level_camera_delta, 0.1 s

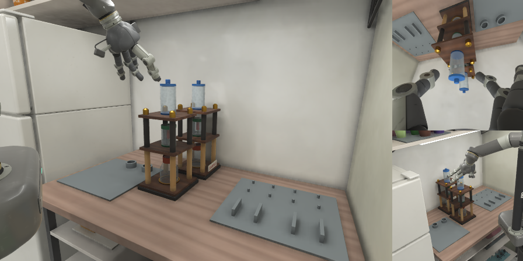R -171 -24 769, 43 80 41, -67 -2 74, 84, tips 0 -55 175, 30 124 157, 0 53 178, -30 121 161. Base. Camera 417, 0 21 98, 100 -2 0

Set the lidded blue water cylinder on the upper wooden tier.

done
